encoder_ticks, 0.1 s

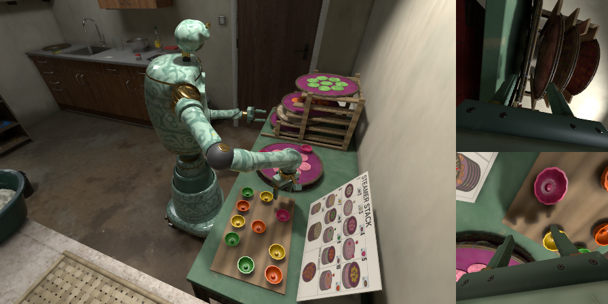R joints 66 67 -77 87 -124 87 -122, 459 -447 76, -2 4 -100, -90 -43 0, 70. L joints 0 5 11 87 123 -35 -11, 527 276 61, 96 -29 1, -1 0 100, 59. Torso joints 326. Base. Camera 193 -1078 837, 4 78 -62, 100 -8 -4
2795,2816,1173,3034,635,3038,661,70,2047,2109,2177,3039,3449,1653,1921,59,326,0,0,2048

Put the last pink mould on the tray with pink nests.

2791,2844,1174,2975,655,3021,589,70,2047,2109,2177,3039,3449,1654,1921,59,326,0,0,2048
